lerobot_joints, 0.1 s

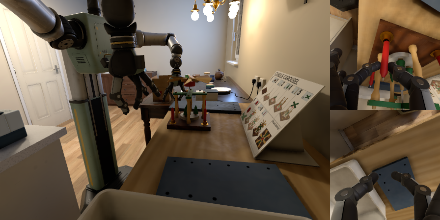R joints 122 56 -123 99 -81 17 44, 522 -383 241, 0 2 -100, 10 99 1, 23, tips 0 -21 145, 23 102 129, 0 19 147, -23 102 129. L joints 94 65 -114 128 -44 -7 -6, 439 171 116, 19 -44 -88, 89 46 -4, 9, tips 0 13 145, 23 -82 143, 0 -14 147, -23 -82 143. Torso joints 764. Base. Camera 802 -737 371, -42 85 -32, 90 43 -5
{"right_j1.pos": 122.4, "right_j2.pos": 56.3, "right_j3.pos": -123.3, "right_j4.pos": 98.6, "right_j5.pos": -81.3, "right_j6.pos": 16.9, "right_j7.pos": 44.4, "right_grip.pos": 18, "right_thumb_x.pos": 0.0, "right_thumb_y.pos": -21.3, "right_thumb_z.pos": 145.2, "right_index_x.pos": 23.0, "right_index_y.pos": 102.3, "right_index_z.pos": 129.4, "right_middle_x.pos": 0.0, "right_middle_y.pos": 19.1, "right_middle_z.pos": 146.5, "right_ring_x.pos": -23.0, "right_ring_y.pos": 102.3, "right_ring_z.pos": 129.4, "left_j1.pos": 93.7, "left_j2.pos": 65.4, "left_j3.pos": -114.1, "left_j4.pos": 128.2, "left_j5.pos": -43.6, "left_j6.pos": -7.5, "left_j7.pos": -6.2, "left_grip.pos": 7, "left_thumb_x.pos": 0.0, "left_thumb_y.pos": 12.8, "left_thumb_z.pos": 145.3, "left_index_x.pos": 23.0, "left_index_y.pos": -82.0, "left_index_z.pos": 142.9, "left_middle_x.pos": 0.0, "left_middle_y.pos": -13.7, "left_middle_z.pos": 146.9, "left_ring_x.pos": -23.0, "left_ring_y.pos": -81.8, "left_ring_z.pos": 142.7, "t1.pos": 763.7, "forward.pos": 0.0, "left.pos": 0.0, "turn_left.pos": 0.0}

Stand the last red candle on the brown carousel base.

{"right_j1.pos": 122.4, "right_j2.pos": 56.3, "right_j3.pos": -123.3, "right_j4.pos": 98.6, "right_j5.pos": -81.3, "right_j6.pos": 16.9, "right_j7.pos": 44.4, "right_grip.pos": 18, "right_thumb_x.pos": 0.0, "right_thumb_y.pos": -21.1, "right_thumb_z.pos": 145.8, "right_index_x.pos": 23.0, "right_index_y.pos": 102.9, "right_index_z.pos": 129.5, "right_middle_x.pos": 0.0, "right_middle_y.pos": 18.6, "right_middle_z.pos": 146.9, "right_ring_x.pos": -23.0, "right_ring_y.pos": 103.0, "right_ring_z.pos": 129.5, "left_j1.pos": 93.1, "left_j2.pos": 65.2, "left_j3.pos": -114.2, "left_j4.pos": 128.0, "left_j5.pos": -43.1, "left_j6.pos": -7.8, "left_j7.pos": -6.7, "left_grip.pos": 0, "left_thumb_x.pos": 0.0, "left_thumb_y.pos": 5.7, "left_thumb_z.pos": 142.8, "left_index_x.pos": 23.0, "left_index_y.pos": -83.0, "left_index_z.pos": 142.5, "left_middle_x.pos": 0.0, "left_middle_y.pos": -2.7, "left_middle_z.pos": 143.1, "left_ring_x.pos": -23.0, "left_ring_y.pos": -81.9, "left_ring_z.pos": 142.6, "t1.pos": 763.7, "forward.pos": 0.2, "left.pos": -0.1, "turn_left.pos": 0.0}
